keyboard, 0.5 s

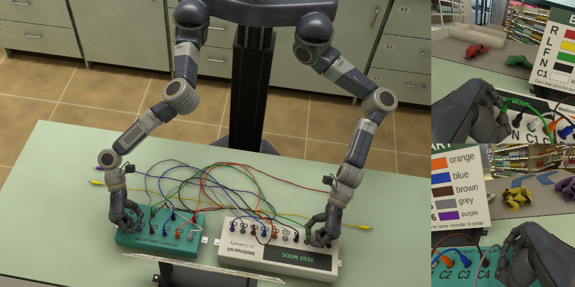R -233 1357 697, 64 71 -31, -42 -1 -91, 1, tips 17 35 106, 19 57 108, 6 46 63, -10 44 55, -22 42 50. L 294 1342 651, -72 66 -21, -25 3 97, 1, tips 17 -36 106, 18 -58 108, 6 -45 62, -10 -43 55, -22 -42 51. Base. Camera 1427, 1 80 61, 100 -1 0

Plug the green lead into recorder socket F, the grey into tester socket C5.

R> d1 f11 x1 thumb 0 2 -1 index 0 -2 -1 ring 0 -1 0 L> a1 f11 x1 thumb -2 -3 -3 index 1 3 -2
